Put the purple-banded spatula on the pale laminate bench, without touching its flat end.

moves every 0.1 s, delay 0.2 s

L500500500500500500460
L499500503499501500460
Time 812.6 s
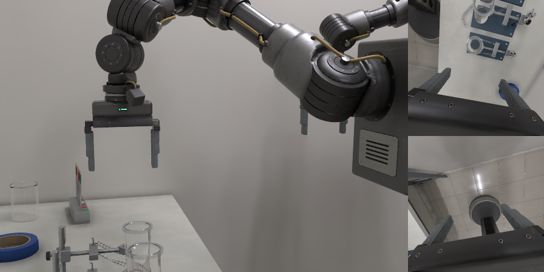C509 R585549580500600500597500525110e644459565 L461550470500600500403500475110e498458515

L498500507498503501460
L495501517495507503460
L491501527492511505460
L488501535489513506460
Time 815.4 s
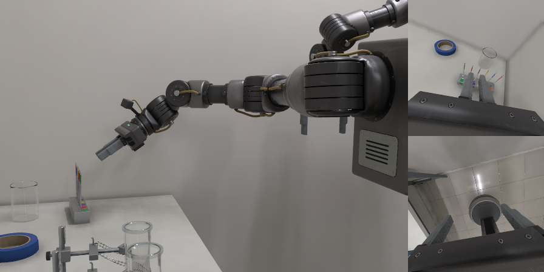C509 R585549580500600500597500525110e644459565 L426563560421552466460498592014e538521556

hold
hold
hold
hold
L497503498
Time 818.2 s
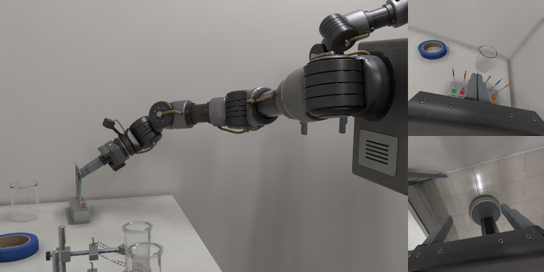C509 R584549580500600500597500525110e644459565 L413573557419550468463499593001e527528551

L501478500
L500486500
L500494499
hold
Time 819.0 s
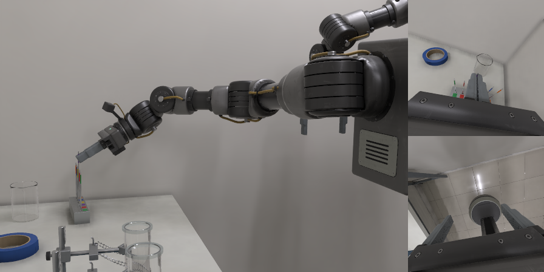C509 R585549580500600500597500525110e644459565 L413563556419550468463500593001e528522552

L506501499506498489500
L509502496508498485500
L513502495509498483500
L515504493509498483500
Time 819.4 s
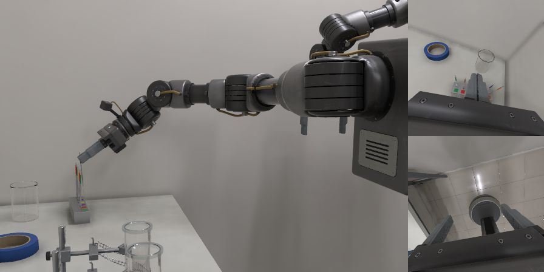C509 R584549580500600500597500525110e644459565 L415564556427562470461498592001e524515552

L516505491509497482500
L517506490509497482500
L518507487509497482500
L520507486509497482500
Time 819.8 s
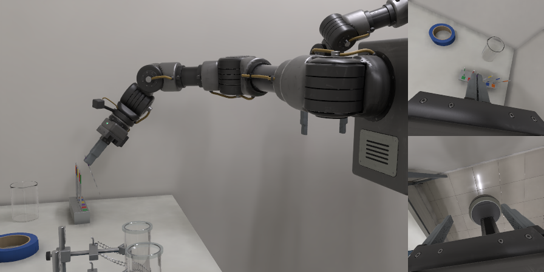C509 R585549580500600500597500525110e644459565 L422566553447582478456496590001e519503549

L521508484510497482500
L521509484510498482500
L521510483509498482500
L521511483509497482500
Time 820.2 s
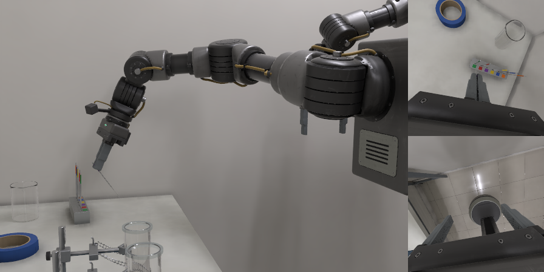C509 R585549580500600500597500525110e644459565 L430570547469595489452494588001e513495545

L521513482509497482500
L521514482509497483500
L521514483509497483500e472488477
L520515484509497482500e470486472
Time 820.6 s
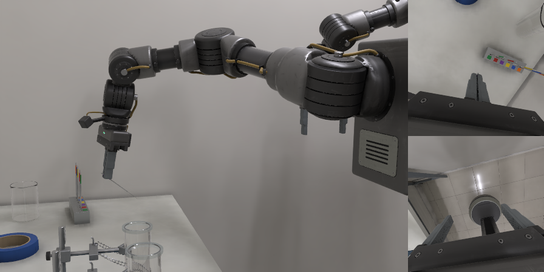C509 R585549580500600500597500525110e644459565 L438574541490599499448495585001e505491539

L519516484509498482500e466490468
L518518485509498482500e465497466
L516519487510497482500e464501462
L515521488509497483500e464506460
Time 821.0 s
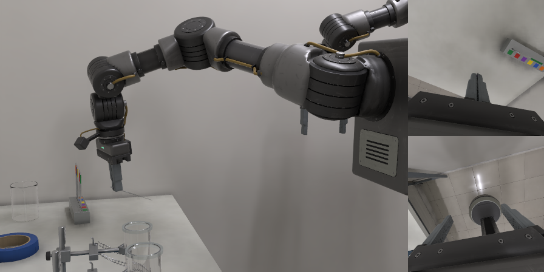C509 R585549580500600500597500525110e644459565 L446581535513598512444497583001e493487527

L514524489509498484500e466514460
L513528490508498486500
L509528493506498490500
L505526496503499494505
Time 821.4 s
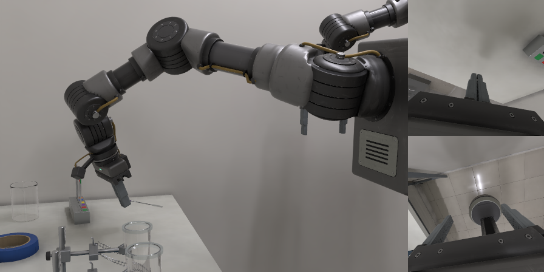C509 R585549580500600500597500525110e644459565 L451591531533591525441499581001e480492512

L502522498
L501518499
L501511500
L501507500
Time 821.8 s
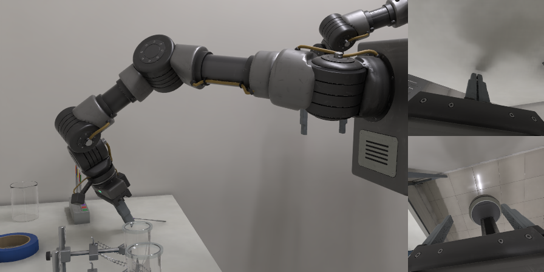C509 R584549580500600500597500525110e644459565 L453600530538588528441500580001e476501508

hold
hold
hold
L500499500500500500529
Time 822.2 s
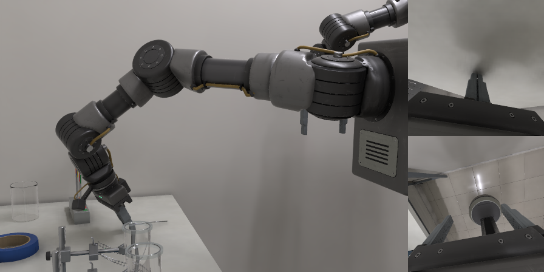C509 R584549580500600500597500525110e644459565 L453602530538588528440500580001e476502508

hold
hold
L500500500
hold
hold
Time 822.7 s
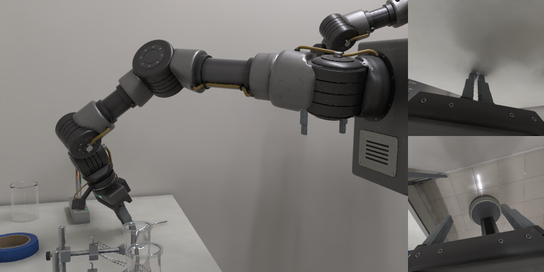C509 R585549580500600500597500525110e644459565 L453602530538588528440500580024e476502508

L500499500
L500493500
L500485499
L499472498
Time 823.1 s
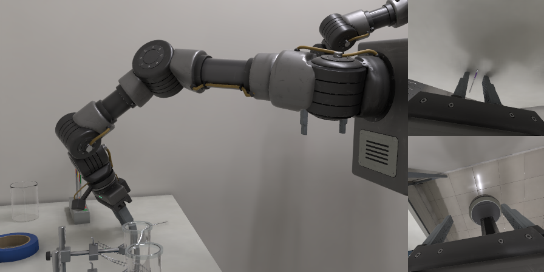C509 R585549580500600500597500525110e644459565 L453601530538588528440500580030e476502507

L498461497
L496454497e502461489
L495455496
L495465496
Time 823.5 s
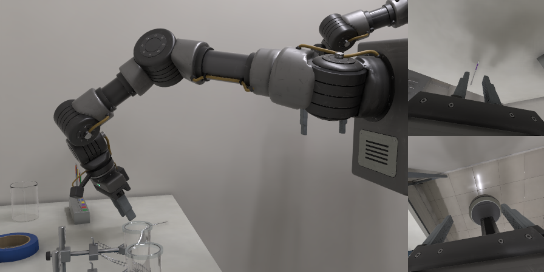C509 R584549580500600500597500525110e644459565 L452590529538588528440500580030e477490506

L496477497
L498489499
hold
hold
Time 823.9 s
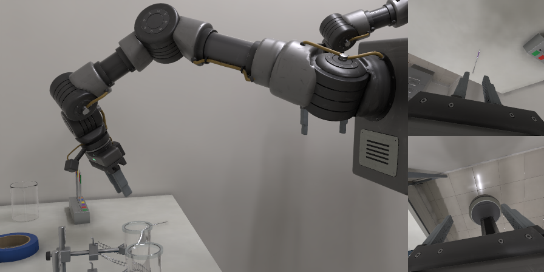C509 R585549580500600500597500525110e644459565 L450577527538588528440500580030e477483503

hold
hold
hold
hold
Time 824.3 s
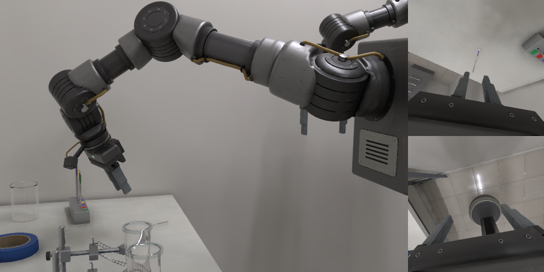C509 R585549580500600500597500525110e644459565 L450577528538588528440500580030e477483503

hold
hold
hold
hold
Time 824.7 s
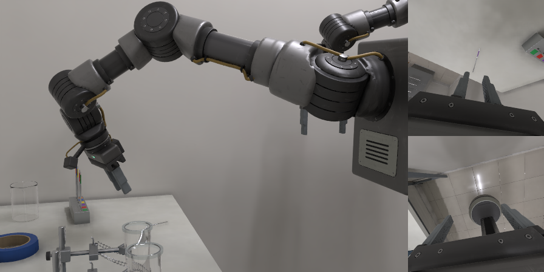C509 R584549580500600500597500525110e644459565 L450577528538588528440500580030e477483503

hold
hold
hold
hold
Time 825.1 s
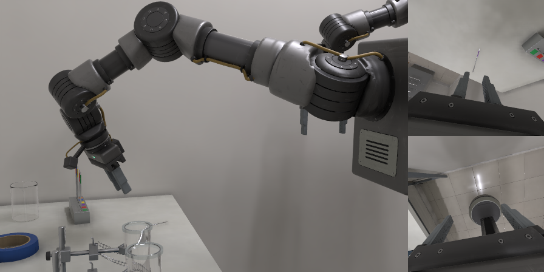C509 R585549580500600500597500525110e644459565 L450577528538588528440500580030e477483503

done
